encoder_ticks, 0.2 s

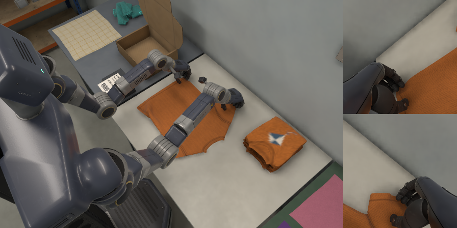R joints -21 48 12 45 -18 -56 15, 683 -54 16, 0 0 -100, 100 0 0, 32, tips 15 24 125, 21 70 125, 4 71 125, -12 70 122, -28 72 109. L joints 5 30 -7 72 3 -65 1, 619 203 16, 0 0 -100, -100 0 0, 23, tips 14 -28 124, 21 -66 125, 4 -66 125, -13 -66 121, -28 -67 109. Torso joints 568. Base. Camera 117 -515 1046, 27 48 -83, 80 -60 -8
1808,2593,2188,2558,1840,1414,2219,32,15,24,125,21,70,125,4,71,125,-12,70,122,-28,72,109,2109,2395,1971,2867,2079,1308,2060,23,14,-28,124,21,-66,125,4,-66,125,-13,-66,121,-28,-67,109,568,0,0,2048

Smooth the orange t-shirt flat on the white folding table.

1806,2585,2188,2565,1841,1411,2219,13,16,41,120,21,62,123,4,66,124,-12,65,122,-28,67,109,2109,2389,1971,2872,2078,1306,2061,0,17,-50,117,20,-55,122,4,-60,123,-13,-61,121,-28,-63,109,568,0,0,2048
